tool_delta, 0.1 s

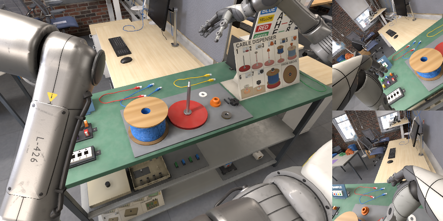R 160 301 755, -67 68 -30, -27 15 95, 104, tips 9 -10 133, 25 112 135, 7 113 135, -11 113 131. L -218 305 342, 0 100 0, 36 0 -93, 104, tips 9 10 133, 24 -113 135, 6 -107 135, -12 -111 132. Base. Camera 1526, -2 69 73, 100 3 0

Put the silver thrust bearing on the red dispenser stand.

R500500500 L500500500500500500473t500500500i493500500m500559458r500563468 B500500500
